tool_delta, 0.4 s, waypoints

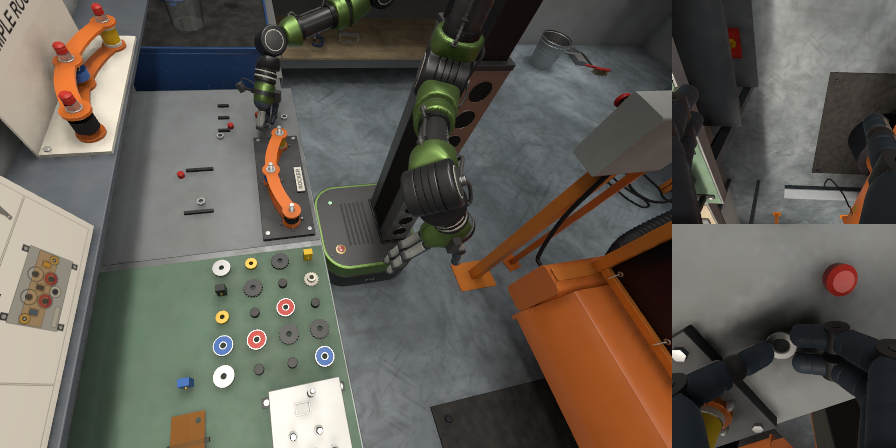R -130 695 777, 0 100 0, 20 0 98, 12, tips 0 -16 129, 12 13 131, -12 13 131. L 253 571 278, -1 100 -9, 99 2 13, 126, tips 0 75 145, 12 -74 147, -12 -74 147. Base. Camera 702, 10 84 53, 99 -12 0

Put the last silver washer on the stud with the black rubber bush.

R451409385501500496488t500504498i500496498m500496498 L500500500 B500500500
